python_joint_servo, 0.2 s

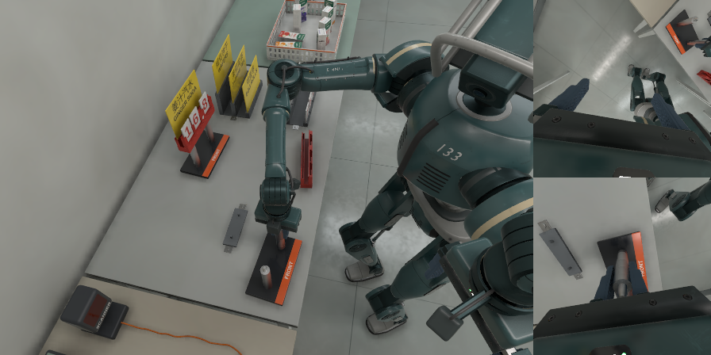R joints 93 16 -106 90 -87 75 -163, 455 -26 936, -1 0 -100, -83 56 1, 24. L joints 9 132 22 104 -40 104 -154, 297 339 1308, 0 0 -100, 0 -100 0, 110. Torso joints 438. Base. Camera 546 397 1822, -10 -57 -82, -96 26 -7
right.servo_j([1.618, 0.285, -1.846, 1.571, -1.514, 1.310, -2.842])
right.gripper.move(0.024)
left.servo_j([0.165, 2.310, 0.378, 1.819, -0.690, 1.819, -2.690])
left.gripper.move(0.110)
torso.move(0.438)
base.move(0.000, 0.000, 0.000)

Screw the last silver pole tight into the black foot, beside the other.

right.servo_j([1.608, 0.283, -1.852, 1.565, -1.523, 1.302, -2.843])
right.gripper.move(0.017)
